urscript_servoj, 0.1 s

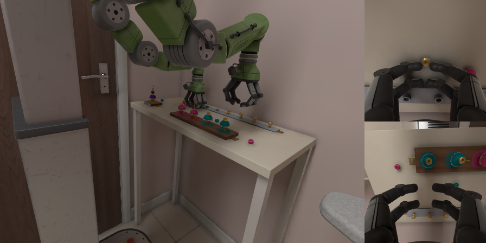R joints -6 -25 65 70 124 143 41, 445 -160 104, 0 0 -100, 1 100 0, 24, tips 19 -20 130, 18 20 131, -18 20 131, -18 -20 130. L joints -3 14 20 61 141 116 54, 553 174 -4, 0 0 -100, 1 100 0, 12, tips 18 15 129, 18 -13 129, -18 -10 129, -18 10 129. Torso joints 835. Base. Camera -159 -523 257, 63 70 -32, 76 -65 7
servoj([-0.1032, -0.4340, 1.1431, 1.2150, 2.1671, 2.4889, 0.7070]) # right
rq_move(206) # right
set_thumb([0.019, -0.020, 0.130]) # right
set_index([0.018, 0.020, 0.131]) # right
set_middle([-0.018, 0.020, 0.131]) # right
set_ring([-0.018, -0.020, 0.130]) # right
servoj([-0.0486, 0.2414, 0.3529, 1.0600, 2.4643, 2.0307, 0.9350]) # left
rq_move(231) # left
set_thumb([0.018, 0.015, 0.129]) # left
set_index([0.018, -0.013, 0.129]) # left
set_middle([-0.018, -0.010, 0.129]) # left
set_ring([-0.018, 0.010, 0.129]) # left
set_torso([0.835])
set_base([0.000, 0.000, 0.0000])

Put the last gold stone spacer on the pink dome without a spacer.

servoj([-0.1033, -0.4331, 1.1428, 1.2143, 2.1671, 2.4888, 0.7071]) # right
set_middle([-0.018, 0.020, 0.130]) # right
servoj([-0.0487, 0.2413, 0.3507, 1.0592, 2.4659, 2.0268, 0.9372]) # left
rq_move(200) # left
set_thumb([0.018, 0.023, 0.131]) # left
set_index([0.018, -0.022, 0.130]) # left
set_middle([-0.018, -0.022, 0.130]) # left
set_ring([-0.018, 0.022, 0.130]) # left
